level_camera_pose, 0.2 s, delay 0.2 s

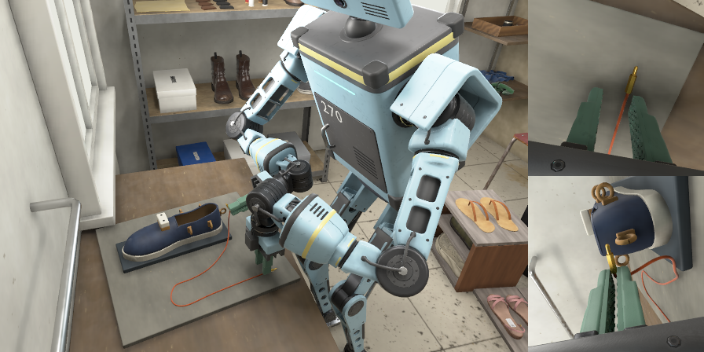R -65 686 857, -87 22 -45, 20 97 9, 5. L 14 748 716, -2 100 2, 47 2 -88, 26. Base. Camera 784, 1 56 83, 100 -2 0
R484672464413522455520597509005 L504687429498600502547502412026 B500500500

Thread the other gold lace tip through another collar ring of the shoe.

R483674461413522455521597509000 L505689427498600502545502411026
